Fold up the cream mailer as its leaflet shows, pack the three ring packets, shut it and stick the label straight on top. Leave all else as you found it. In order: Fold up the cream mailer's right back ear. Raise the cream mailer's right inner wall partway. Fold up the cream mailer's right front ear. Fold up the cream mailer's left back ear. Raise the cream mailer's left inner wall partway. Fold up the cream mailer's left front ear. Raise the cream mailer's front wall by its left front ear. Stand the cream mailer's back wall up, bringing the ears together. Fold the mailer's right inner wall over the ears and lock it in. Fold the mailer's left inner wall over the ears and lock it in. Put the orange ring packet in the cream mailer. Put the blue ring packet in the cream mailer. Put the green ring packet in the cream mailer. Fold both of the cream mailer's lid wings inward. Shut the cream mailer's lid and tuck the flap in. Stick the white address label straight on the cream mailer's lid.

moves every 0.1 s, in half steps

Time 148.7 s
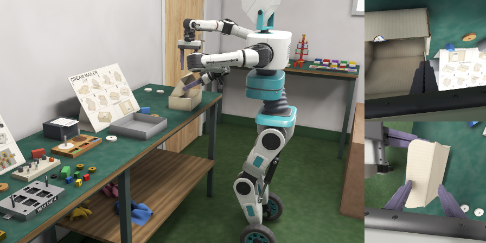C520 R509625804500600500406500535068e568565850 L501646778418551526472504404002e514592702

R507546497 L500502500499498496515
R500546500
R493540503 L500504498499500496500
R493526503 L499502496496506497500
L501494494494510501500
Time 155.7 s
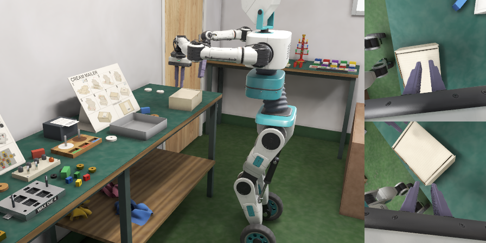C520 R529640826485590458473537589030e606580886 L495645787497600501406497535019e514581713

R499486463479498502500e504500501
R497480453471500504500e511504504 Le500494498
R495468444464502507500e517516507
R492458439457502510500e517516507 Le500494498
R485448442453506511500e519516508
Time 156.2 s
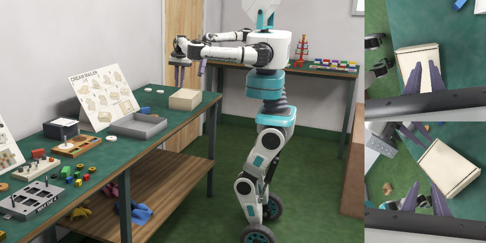C520 R527631811479570432470562573030e609582888 L495645787497600501406497535019e514580713

R477434451449512512500e521516508
R468424463446518514500e523522507
R459418482446524514500e525520507
R449416502447532512500e529516508
R440424527449538508500e527522505
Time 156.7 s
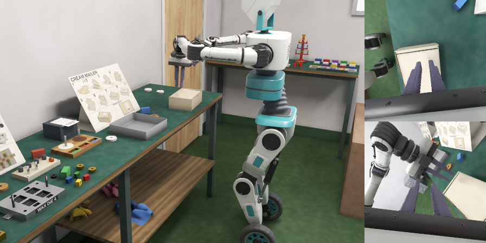C520 R517612805458531415473586544030e616587890 L495645787497600501406497535019e514581713

R435434550452544505500e533522507
R434450575457550502500e534520505
R439474594462552495500e534518505
R444496607467554490500e534510505
R455524614471554482500e530516502
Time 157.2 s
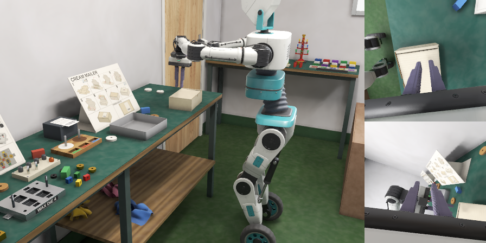C520 R499602830419503442492599515030e624591891 L495645787497600501406497535019e514581713

R468544614476550477500e532514502
R482560611481546474500e530508502
R496574601484542468500
R510582585486536467500
R519582571488530467500e522504500
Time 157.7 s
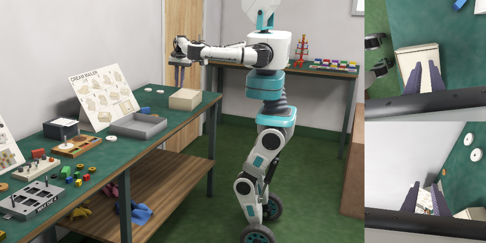C520 R497621858405521476523597496030e632594891 L495645787497600501406497535019e514581713

R526578556488524469500e520502500
R530572543489518471500e518502500
R530560532493514474500e516504499
R526550521494510478500
R520536514495508485500
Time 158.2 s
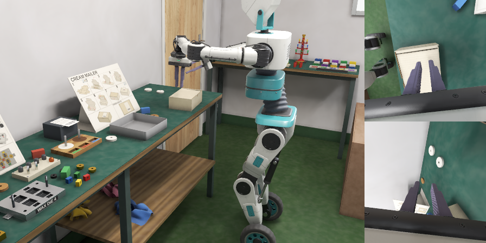C520 R505638868410542487544588483030e637594891 L495645787497600501406497535019e514581713

R513522509498504489500
R506510503
hold
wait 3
R500498498
hold
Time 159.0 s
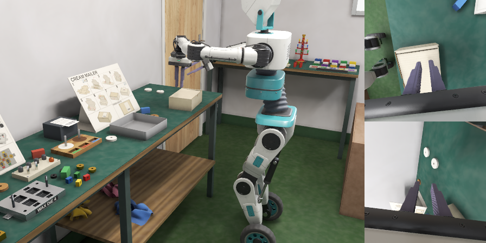C520 R506640868412545488547587483030e638594891 L495645787497600501406497535019e514581713

hold
hold
B500500502
B500500507
B500500514
B500500521
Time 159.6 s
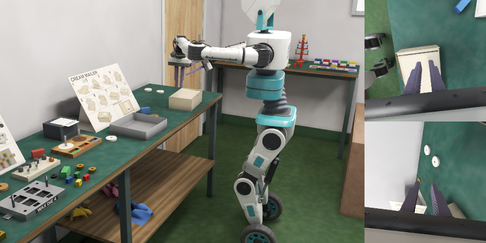C520 R504640866412545486547587484030e635594891 L494645784497600501406497533019e515581711

R498500498 B500500528
B500500535
R498500498 L498500498 B500500541
B500500546
L500500498 B500500552
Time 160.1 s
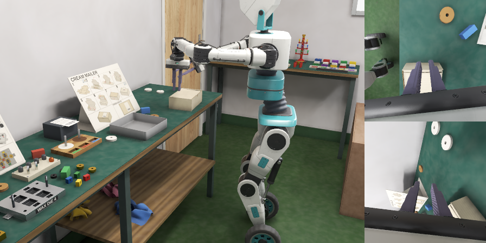C520 R491640849414545475549587490030e615594891 L491645767497600501402497521019e522581695

R500500500 B500500558
B500500562
B500500566
R500500500 B500500571
B500500574
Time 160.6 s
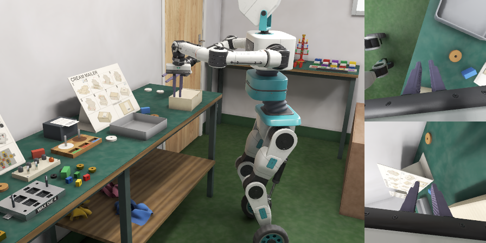C520 R470640810424545453550587503030e581594885 L492645731497600500400497494019e540581672

L500500498 B500500576
B500500579
B500500581
R500498498 B500500581
B500500581
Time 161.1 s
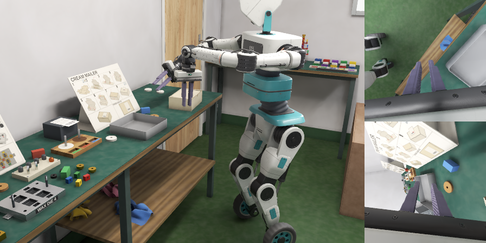C520 R460640760442545432547587518030e543594865 L505645692497600499407497464019e569581650

B500500582
B500500581
B500500579
R500500502 B500500577
B500500575
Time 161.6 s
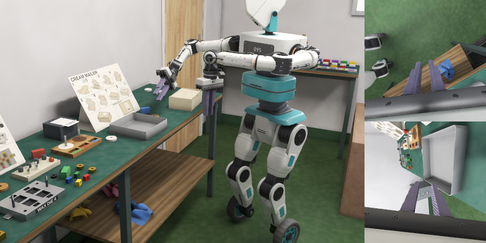C520 R466640709466545418539587532030e512594834 L530645658497600498422497437019e604581638

B500500572
B500500568
B500500564
B500500560
R500500502 B500500555
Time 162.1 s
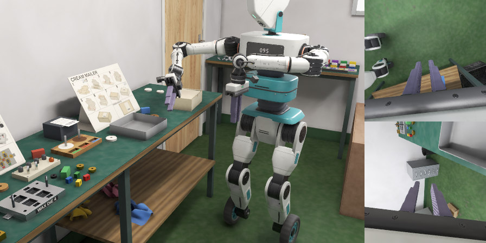C520 R481640673486545412530587540030e495594802 L555645638498600497439497421019e635581636

B500500549
L498500502 B500500543
B500500537
B500500530
R498500502 B500500524
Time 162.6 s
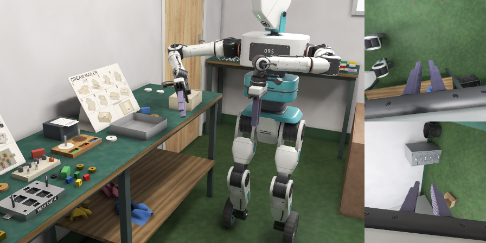C520 R498640648502545411522587545030e489594781 L577645628498600497455497411019e653581639

B500500517
R498500502 L498500502 B500500510
B501500504
B507500501
R500500500 B518500500
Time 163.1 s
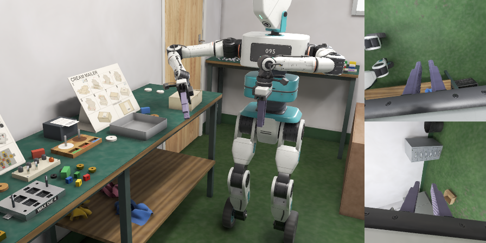C520 R501640643506545411521587545030e488594776 L581645626499600497458496409019e656581640

B531500499
B542500499
B550500500
B556500500
B561500500
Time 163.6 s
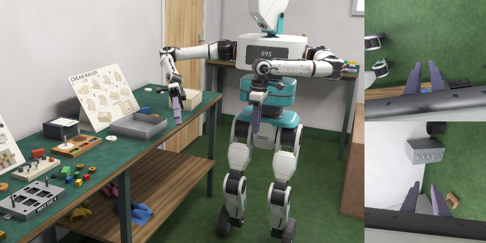C520 R491640622505545411521587545030e477594755 L571645604499600497458497409019e646581618

B563500500
B561500500
B558500500
B552500500
B544500499
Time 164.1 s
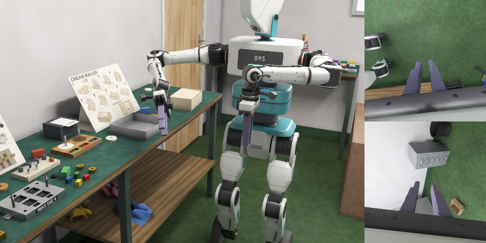C520 R477640594506545411521587545030e463594724 L557645576499600497458497409019e631581588

B534500499
B524500500
B512500500
hold
hold
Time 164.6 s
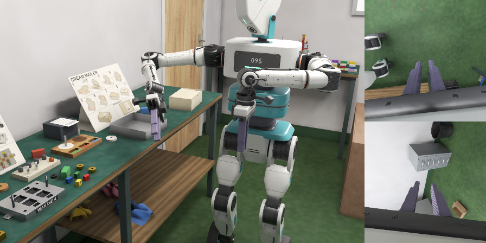C520 R471641581505545411521587545030e458594714 L551645564499600497458497409019e626581578

hold
hold
hold
hold
R493500505500504500500
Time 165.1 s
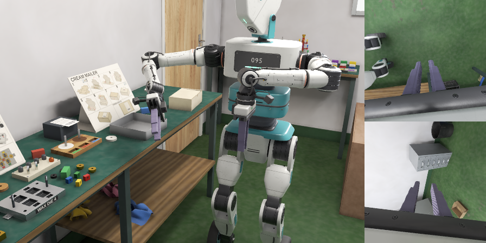C520 R471640582505545411521587545030e458594715 L551645564499600497458497409019e626581578

R457504532502522498500
R416506563503540496500
R397504580503550496500
R394504581502554498500
R392504581502554498500
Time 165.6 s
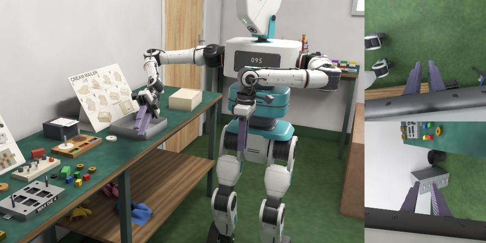C520 R453641596478547415536585538030e461591727 L551645564499600497458497409019e626581578

R392504583503554496500
R393506587503554496500
R395506588503554496500
R397506588503552496500
R399506588503552496500
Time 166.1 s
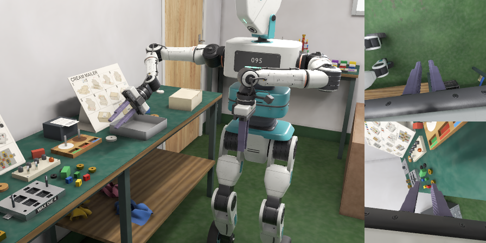C520 R420643622438551440554583514030e463586734 L551645564499600497458497409019e626581578

R399506590505554497500
R401508591505554497500
R403508591503554496500
R402506593504554499500
R405504591504554499500
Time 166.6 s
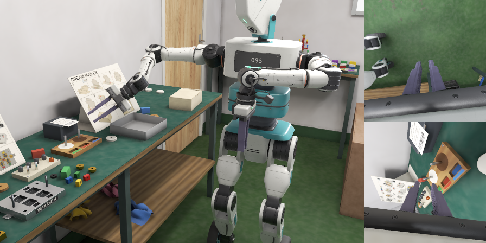C520 R392644648418554480557581488030e462588732 L551645564499600497458497409019e626581578

R412506587503550496500
R445504554502532498500
R482500519
hold
R500498498500500500500
